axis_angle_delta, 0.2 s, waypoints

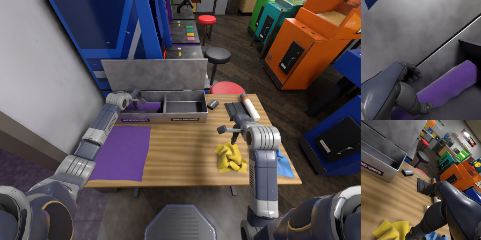R 453 -234 143, 17 -3 -98, 97 -16 18, 96, tips 15 -12 123, 21 101 126, 4 107 125, -13 107 121, -28 102 103. L 711 253 71, 31 -2 -95, -95 6 -31, 64, tips 15 -8 124, 21 -86 125, 4 -87 125, -12 -87 121, -28 -89 109. Base. Head 0 52. Camera 109 0 659, 61 0 -79, 0 -100 0

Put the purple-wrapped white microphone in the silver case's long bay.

right position: 0.0 0.0 0.0; thumb: 0.0 0.0 0.0; index: 0.1 0.5 -0.1; middle: 0.0 0.0 0.0; ring: 0.0 0.0 0.0; little: 0.0 0.0 0.0
left position: -0.4 -0.1 3.0; rotation: 0.34 0.89 -0.31 0.1; gripper: 6.4; thumb: 0.0 0.0 0.0; index: 0.0 0.0 0.0; middle: 0.0 0.1 0.0; ring: 0.0 0.0 0.0; little: 0.0 0.0 0.0
base: 0.0 0.0 0.0
